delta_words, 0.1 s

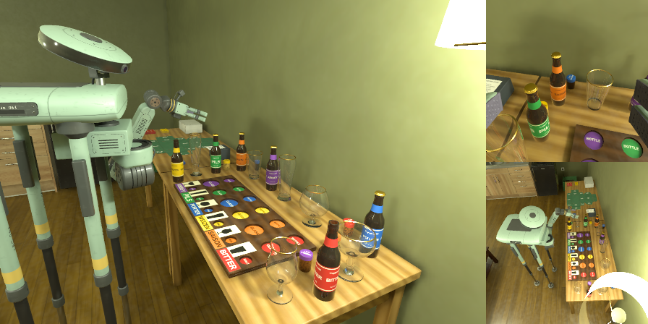R -213 239 1392, 74 37 57, 61 0 -79, 120. Base. Camera 602, 1 33 95, 100 -2 0

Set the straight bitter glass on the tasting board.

R right 42 down 26 away 12 tipnear 3 ccw 1 tipleft 4 open 1
